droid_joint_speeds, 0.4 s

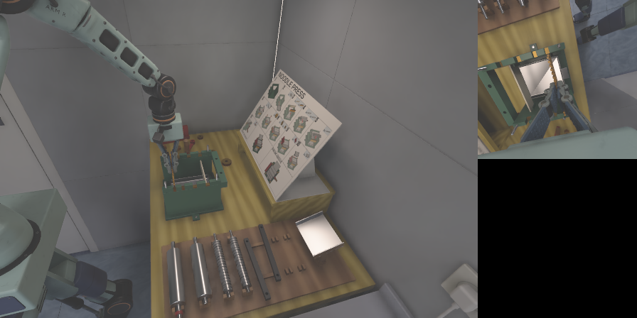R joints -36 27 1 112 -1 41 127, 389 268 149, 0 0 -100, -100 0 0, 3. Torso joints 388. Base. Camera 406 -412 700, 24 75 -62, 96 -27 4

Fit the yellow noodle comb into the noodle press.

[0.04, 0.07, 0.04, 0.01, -0.03, -0.08, 0.03, 1.00, 0.000, 0.000, 0.000, 0.000]
